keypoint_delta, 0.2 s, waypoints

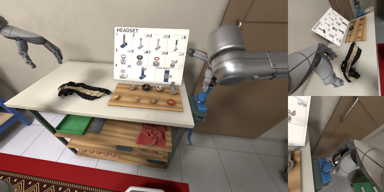R 283 294 383, 2 100 2, 77 -3 64, 25, tips 15 27 134, 26 70 136, 7 68 135, -11 46 60. L -434 214 457, 0 100 0, -82 0 -57, 81, tips 11 -2 134, 25 -100 136, 7 -100 135, -11 -100 131. Base. Head 5 42. Camera 391, 0 67 74, 100 0 0

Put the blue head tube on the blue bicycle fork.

R500500500512499510488500491t501513497i499493498m500494498r500500500 L501500500502499504496499497t500501500i500500500m500500500r500500500 B500500500 E502498
